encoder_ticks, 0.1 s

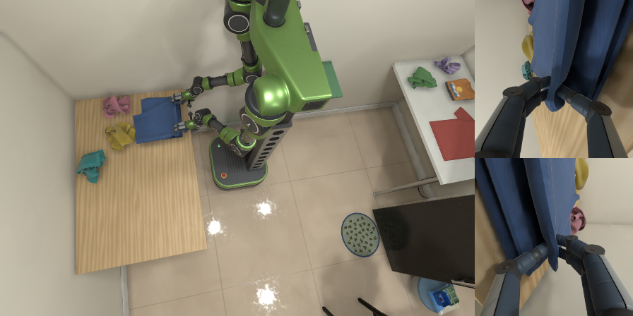R joints 13 -22 88 8 -42 -17, 438 -265 64, 91 0 -42, 42 0 91, 4, tips 0 -13 143, 12 8 146, -12 7 147. L joints -57 0 68 -25 -57 69, 439 -65 64, 91 0 -42, -42 0 -91, 3, tips 0 11 142, 12 -9 147, -12 -9 147. Torso joints 817. Base. Camera 300 579 1524, -13 -27 -95, -98 17 9
2195,1795,3049,2138,1574,1849,4,0,-13,143,12,8,146,-12,7,147,1399,2046,2826,1758,1405,2833,3,0,11,142,12,-9,147,-12,-9,147,817,0,0,2048

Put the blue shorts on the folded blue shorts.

2198,1792,3051,2139,1575,1846,0,0,14,127,12,-15,133,-12,-18,133,1396,2045,2827,1758,1403,2836,0,0,-15,128,12,16,133,-12,15,133,817,0,0,2048
